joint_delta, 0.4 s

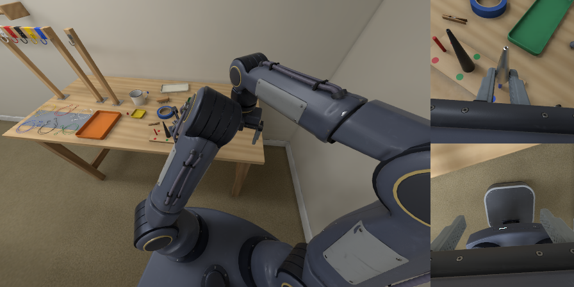R joints -51 29 -6 81 -11 85 48, 374 46 291, 0 0 -100, 0 -100 0, 110. L joints -48 51 -75 121 -18 -9 56, 501 363 108, 57 48 -67, 64 -77 -1, 19. Torso joints 468. Camera 44 23 674, 58 18 -80, 30 -96 0

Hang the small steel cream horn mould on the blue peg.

R555399479593478489427500 L544566535506535437515481
